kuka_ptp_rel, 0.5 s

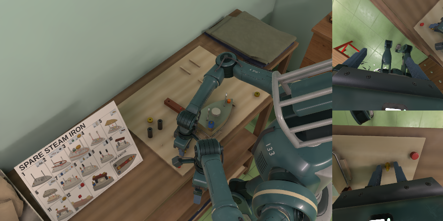R joints 82 26 -95 102 -100 83 -91, 420 -63 31, 1 0 -100, 21 98 0, 34. L joints -27 132 54 130 -50 80 -115, 300 186 266, 0 0 -100, 0 -100 0, 110. Torso joints 349. Base. Camera 245 739 1361, 18 -58 -79, -95 -31 0

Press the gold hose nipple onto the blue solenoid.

R: PTP_REL {A1 -0.33, A2 -0.02, A3 -0.24, A4 -0.14, A5 -0.36, A6 -0.33, A7 -0.04}
R: GRIP(0.0)
